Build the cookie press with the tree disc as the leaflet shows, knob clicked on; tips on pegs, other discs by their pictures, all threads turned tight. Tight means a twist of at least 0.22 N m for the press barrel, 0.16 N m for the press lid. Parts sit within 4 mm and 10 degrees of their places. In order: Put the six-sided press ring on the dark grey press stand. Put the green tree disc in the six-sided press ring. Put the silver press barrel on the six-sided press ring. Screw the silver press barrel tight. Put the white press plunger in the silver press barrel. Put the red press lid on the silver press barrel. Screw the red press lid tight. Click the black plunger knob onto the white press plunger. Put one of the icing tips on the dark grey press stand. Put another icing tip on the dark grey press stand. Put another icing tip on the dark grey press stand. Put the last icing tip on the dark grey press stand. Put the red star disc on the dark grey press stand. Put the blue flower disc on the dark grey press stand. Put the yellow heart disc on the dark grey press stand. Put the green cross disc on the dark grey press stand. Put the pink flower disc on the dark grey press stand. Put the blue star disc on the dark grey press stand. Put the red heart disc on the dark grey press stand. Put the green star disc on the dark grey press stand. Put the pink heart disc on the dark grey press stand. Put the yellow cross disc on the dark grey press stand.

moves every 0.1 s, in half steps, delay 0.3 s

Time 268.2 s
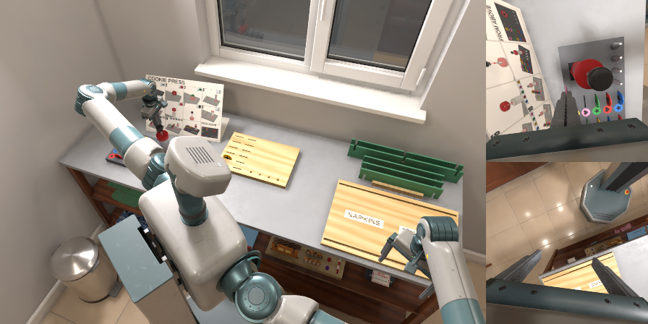C550 R606750347500600500439500580128e596695263 L381804559500600500463500407001e356696488

L474554488
L492538495
L497518497
hold
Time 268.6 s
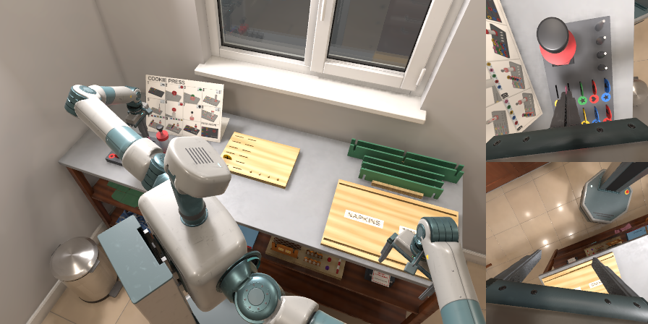C550 R606750346500600500439500580128e596695263 L366809552500600500463500407001e353693484

hold
hold
hold
hold
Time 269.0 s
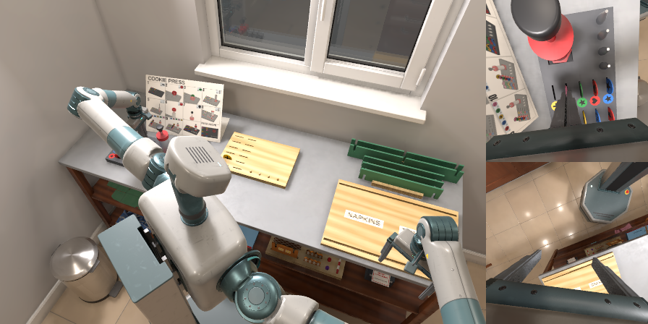C550 R606750347500600500439500579128e596695263 L365815552499600500463500407001e353696485

hold
L501498497502498499500
hold
L499506498
L499516498502500499500
L499524498
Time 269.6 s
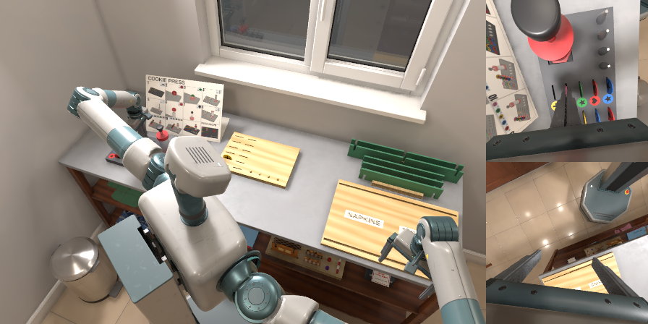C550 R606750347500600500439500580128e596695263 L365815552499600500463500407001e353696485

L499524498
L499516498
hold
hold
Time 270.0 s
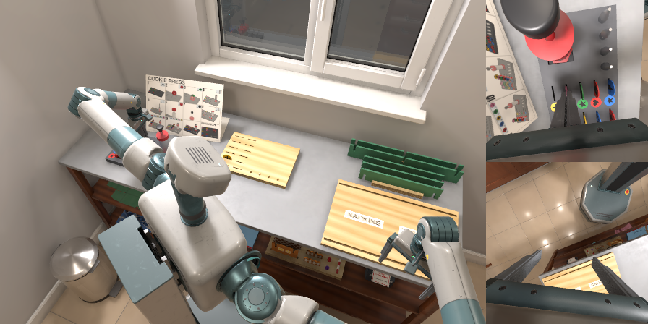C550 R606750347500600500439500580128e596695263 L365817552500600501464501407001e354697486

hold
hold
hold
L499496498500500500513
hold
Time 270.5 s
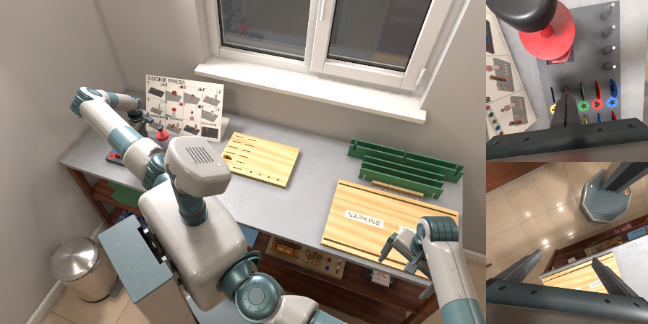C550 R606750347500600500439500580128e596695263 L365820552500600501464501407001e355698487

hold
hold
hold
hold
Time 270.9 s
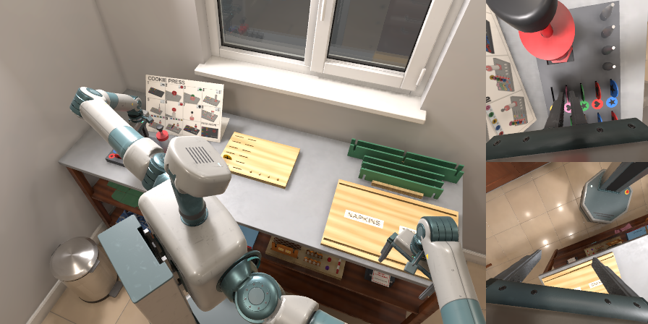C550 R606750347500600500439500580128e596695263 L365820552500600501464501407014e355698487

L501470497
L509442501
L534426517
L567432530
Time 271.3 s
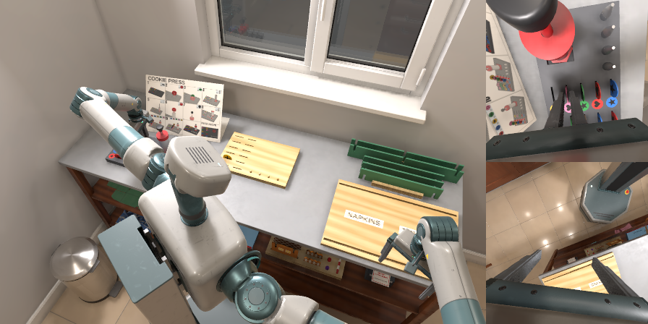C550 R606750347500600500439500580128e596695263 L365819552500600501464501407014e355698487

L597454540
L616478539
L626492527
L629494513
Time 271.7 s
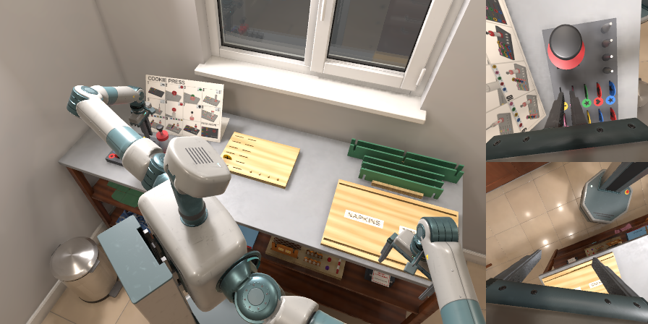C550 R606750346500600500439500580128e596695263 L372808556500600501464501407014e354694485

L631494495
L630492482
L627494468
L626494460500500500503
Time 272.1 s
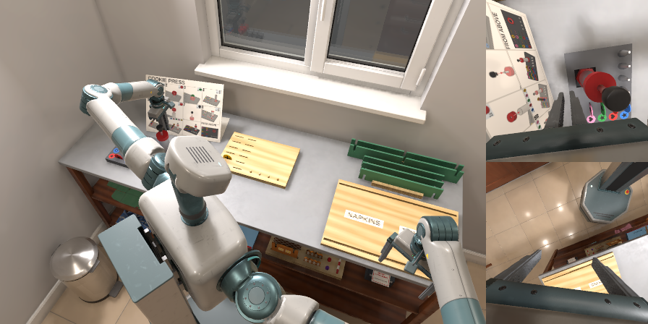C550 R606750347500600500439500579128e596695263 L394806561500600501464501407014e360699492

L624494448
L620494443
L618494438499502498500
L617494436
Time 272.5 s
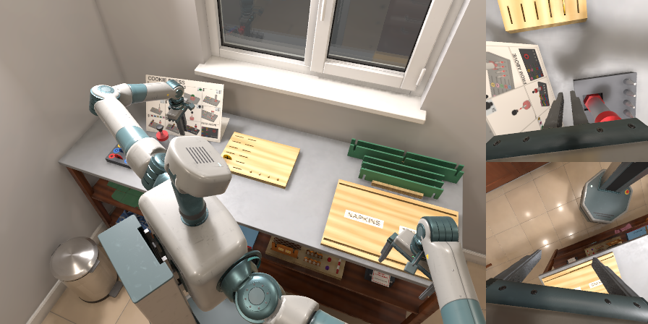C550 R606750347500600500439500580128e596695263 L420805554499600501464501407017e366704497

L615494432
L615494432
L615494432
L612498436e565536535
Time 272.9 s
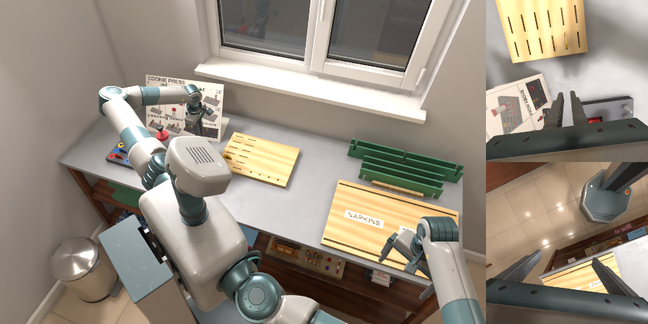C550 R606750347500600500439500580128e596695263 L439805545500600501463501407017e370708500

L598516443e568540532
L581534454e564540527
L550552468e548536518
L526556484
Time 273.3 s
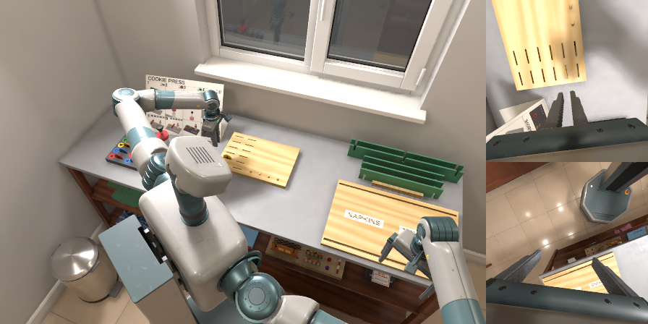C550 R606750347500600500439500580128e596695263 L461805532500600501463501407017e383716507

L507540495
hold
hold
hold
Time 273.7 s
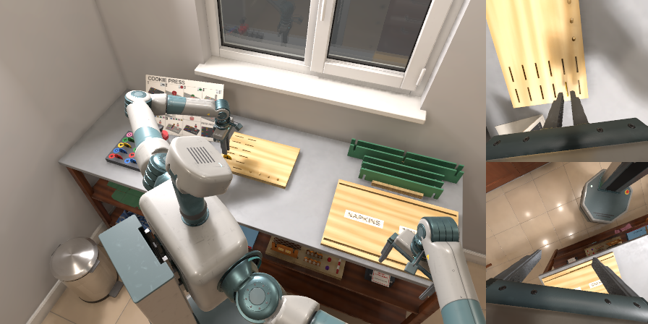C550 R606750347500600500439500579128e596696263 L468814528500600501463500407017e389721510

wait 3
L501502497
L503508497497500499500
L503520497
L502528499
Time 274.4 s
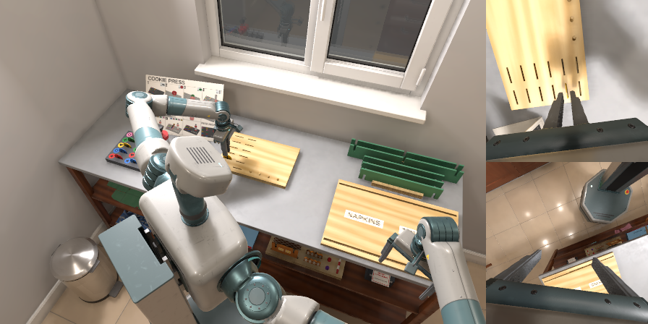C550 R606750347500600500439500580128e596696263 L468815529500600501463501407017e389721510

L501532497500500500500
L499530498
L499518498
hold
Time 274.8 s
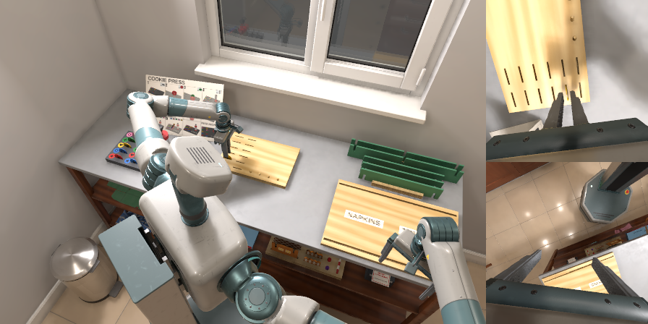C550 R606750347500600500439500580128e596696263 L469819528500600499463500407017e391723510

L497500499
hold
L497498499500500500483
L499498498
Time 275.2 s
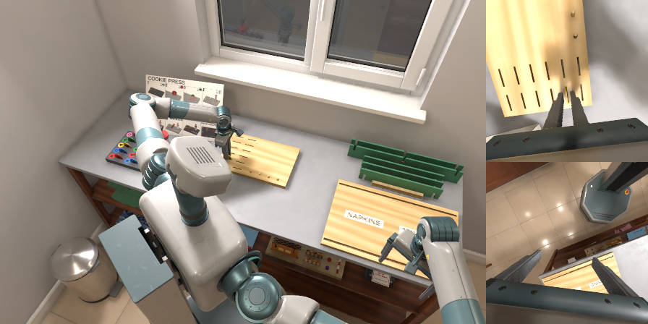C550 R606750347500600500439500579128e596696263 L469822528500600500463500407017e391724510

hold
hold
hold
hold
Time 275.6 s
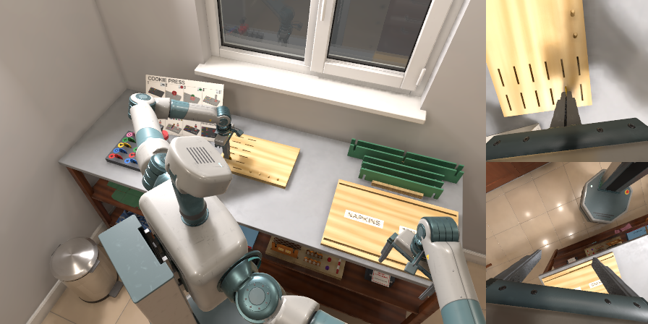C550 R606750347500600500439500580128e596696263 L469822528500600500463500407001e391724510

L499470498
L494442502
L472422515
L443424530499500498500
L415446547
L397470556499500496500
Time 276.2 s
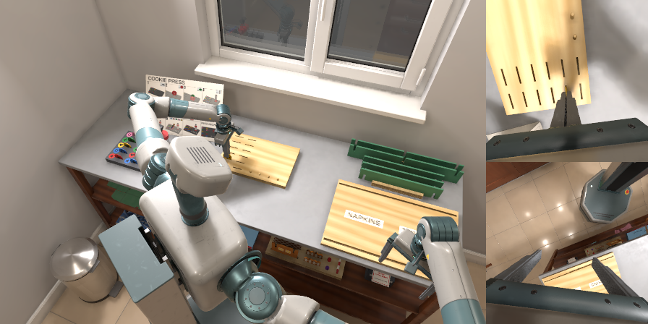C550 R606750347500600500439500580128e596696263 L469818528500600500463500407001e390723510

L391486561499500496500
L386492561499500496500
L385492559499500496500
L384492555
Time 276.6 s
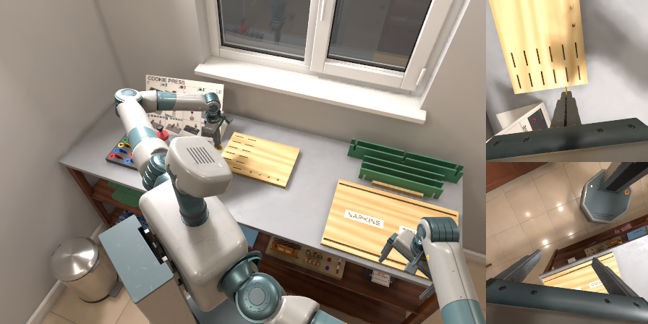C550 R606750346500600500439500580128e596696263 L453808537502600499463500407001e377713504

L382492550500498496500
L380492546
L377492543501500497500
L378490538499500498500
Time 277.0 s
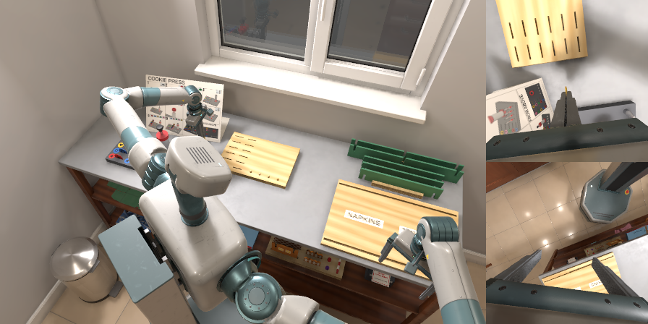C550 R606750347500600500439500580128e596696263 L433807548504600498463500407001e368706499

L375490533499500496500e472480477
L373492527e470484473
L373492521500500496500
L373492514
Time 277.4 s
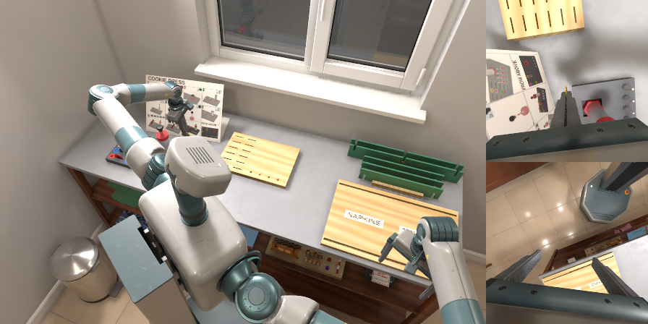C550 R606750347500600500439500580128e596696263 L414806554506600498463500407001e363702495

L372490513499500498500
L376494511499500498500
L390514510
L411534508499500498500
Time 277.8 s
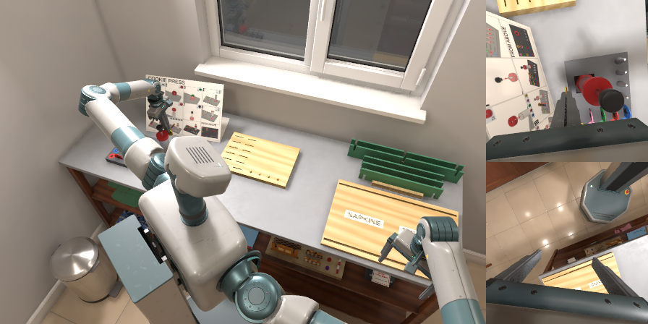C550 R606750347500600500439500580128e596696263 L392805559509600497463500407001e358698490

L444550504
L471552503
L491538499
hold
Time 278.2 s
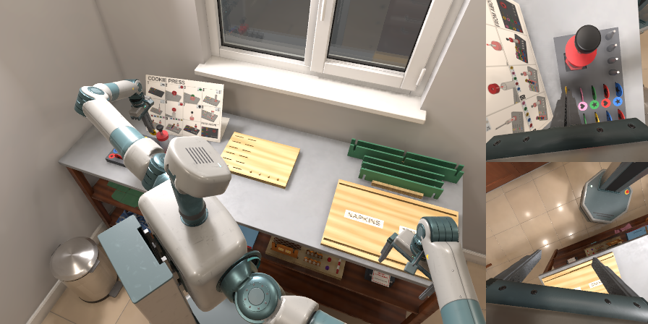C550 R606750347500600500439500580128e596696263 L370808561511599496463500407001e358700490

L499502496
hold
hold
hold
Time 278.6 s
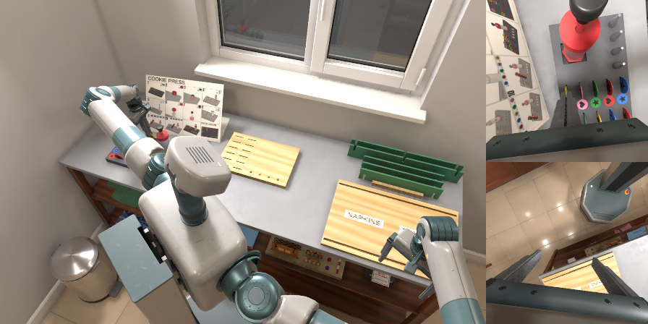C550 R606750347500600500439500579128e596696263 L368815561511599496463500407001e360702492

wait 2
L499502498502500499500
L499508498501498497500
L499516498
L499522498
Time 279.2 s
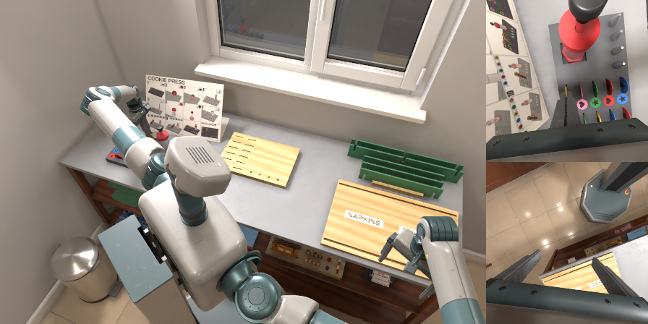C550 R606750347500600500439500580128e596696263 L368815561510599496463500407001e360702492

L499526498
L499524498
L499516498
hold
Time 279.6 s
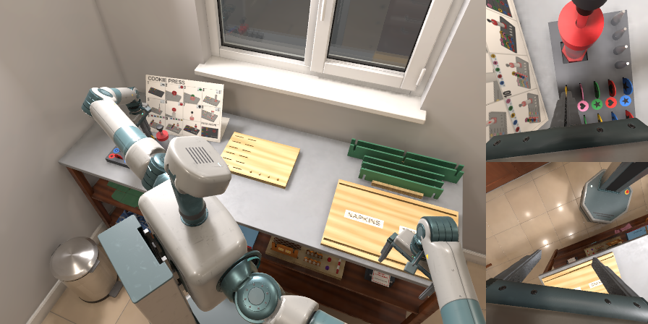C550 R606750347500600500439500580128e596696263 L368818561512599496464501407001e361703493

hold
hold
hold
hold
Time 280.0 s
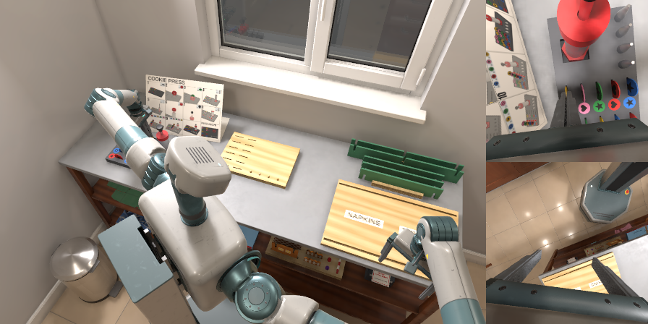C550 R606750347500600500439500580128e596696263 L368821562512599496464501407001e362705494

L499498498500500500513
hold
hold
hold
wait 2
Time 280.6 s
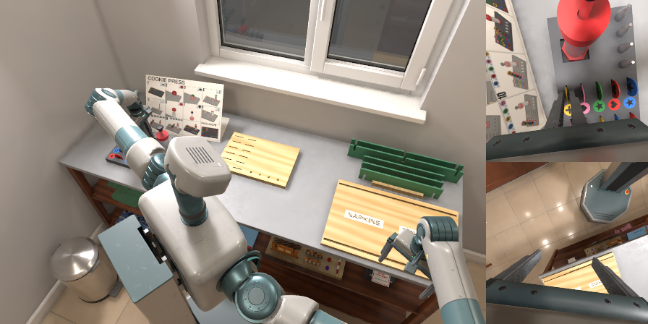C550 R606750347500600500439500580128e596696263 L368821562511599496464501407014e362705494

L500472496
L500444496500500500503
L497410493
L495392487503502501507
L491384476501502504500e454442447
L486384465502500506513e452442441
L480388452502500506500
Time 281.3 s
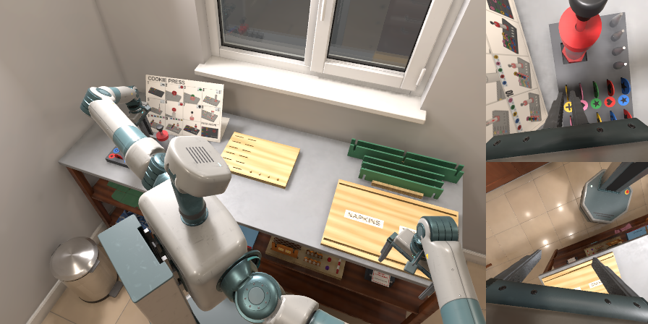C550 R606750347500600500439500579128e596696263 L368814561511599496464500407017e359701491

L473396442503500507515
L469404430502500510500
L470412428502500510508
L473428435502500510500
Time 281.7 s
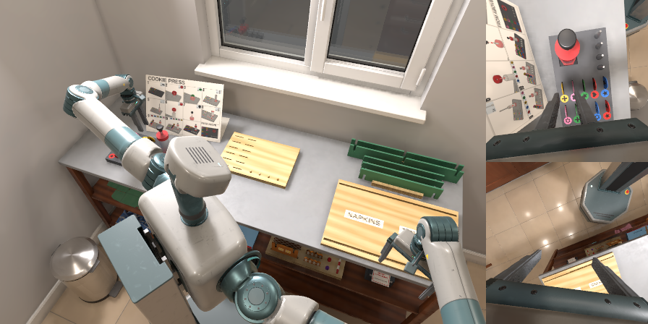C550 R606750347500600500439500580128e596696263 L366793556508600498464501407037e350690481

L481446450
L488468468501500504500
hold
hold
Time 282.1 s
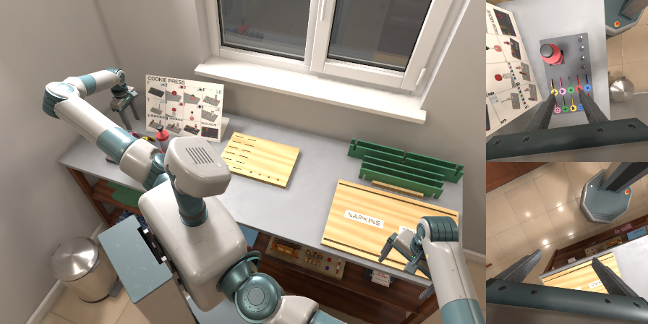C550 R606750347500600500439500580128e596696263 L361778544502600500464501407060e344677468

hold
hold
hold
hold
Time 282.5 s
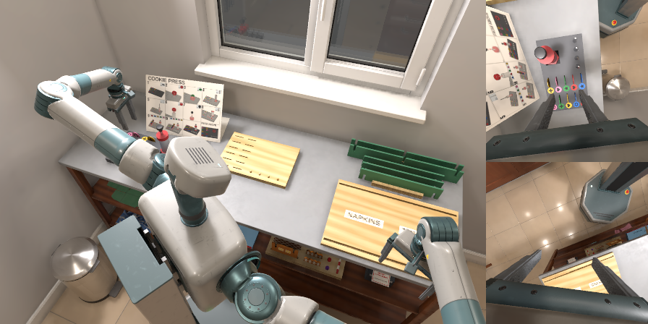C550 R606750347500600500439500580128e596696263 L359774541500600501464501407060e343673464

hold
hold
hold
hold
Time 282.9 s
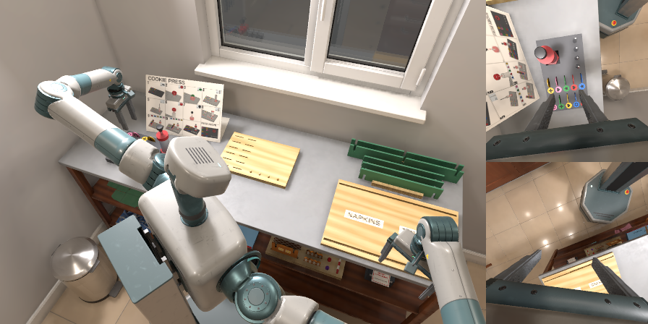C550 R606750347500600500439500580128e596696263 L359774541500600501464501407060e343673464

hold
hold
hold
hold
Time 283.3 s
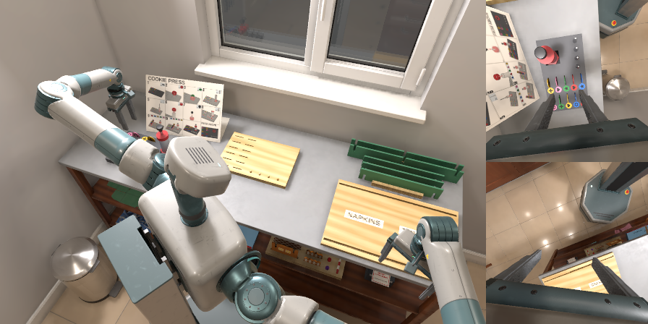C550 R606750347500600500439500580128e596696263 L359774541500600501464501407060e343673464

done
